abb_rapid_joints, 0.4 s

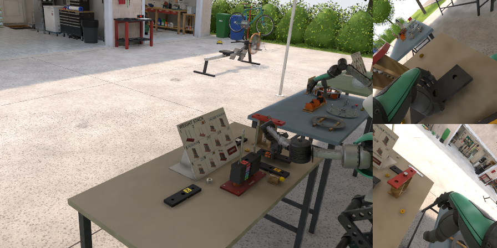R joints 132 65 -85 93 88 -88 26, 547 -327 357, 0 -1 -100, 100 5 0, 75, tips 15 2 124, 21 92 126, 4 92 125, -13 92 121, -28 93 108. L joints 93 24 -85 65 114 -67 -57, 588 18 44, -4 0 -100, 2 100 0, 50, tips 16 -13 125, 21 -79 125, 4 -78 125, -12 -76 122, -28 -73 109. Torso joints 185. Base. Camera -167 1710 907, 60 -71 -37, -75 -66 5
T_ROB_R: MoveAbsJ [131.6,65.2,-84.7,93.4,88.2,-88.4,25.7], vmax, fine, tool0;
T_ROB_R: g_MoveTo 74.8;
T_ROB_R: Set_thumb [15.2,1.9,124.4];
T_ROB_R: Set_index [20.6,91.8,125.6];
T_ROB_R: Set_middle [4.3,91.7,125.5];
T_ROB_R: Set_ring [-12.7,92.4,121.5];
T_ROB_R: Set_little [-27.5,93.2,107.8];
T_ROB_L: MoveAbsJ [92.5,23.9,-85.0,64.7,113.6,-66.9,-57.2], vmax, fine, tool0;
T_ROB_L: g_MoveTo 49.8;
T_ROB_L: Set_thumb [15.7,-13.4,124.7];
T_ROB_L: Set_index [20.8,-78.9,125.4];
T_ROB_L: Set_middle [3.7,-77.6,125.3];
T_ROB_L: Set_ring [-12.4,-76.1,122.1];
T_ROB_L: Set_little [-27.7,-73.4,109.4];
Set_torso [185.2];
Set_base [0.0,0.0,0.0];

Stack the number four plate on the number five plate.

T_ROB_R: MoveAbsJ [124.3,63.5,-84.2,101.2,93.1,-78.6,20.3], vmax, fine, tool0;
T_ROB_R: g_MoveTo 76.2;
T_ROB_R: Set_thumb [15.3,1.1,124.3];
T_ROB_R: Set_index [20.6,92.4,125.5];
T_ROB_R: Set_middle [4.3,92.4,125.5];
T_ROB_R: Set_ring [-12.6,93.0,121.4];
T_ROB_R: Set_little [-27.5,94.3,107.5];
T_ROB_L: MoveAbsJ [99.9,24.5,-82.6,66.0,115.8,-73.3,-52.4], vmax, fine, tool0;
T_ROB_L: g_MoveTo 35.3;
T_ROB_L: Set_thumb [15.8,-52.4,112.7];
T_ROB_L: Set_index [20.1,-56.2,120.5];
T_ROB_L: Set_middle [4.1,-65.2,122.1];
T_ROB_L: Set_ring [-12.4,-70.0,120.1];
T_ROB_L: Set_little [-27.6,-73.3,109.4];
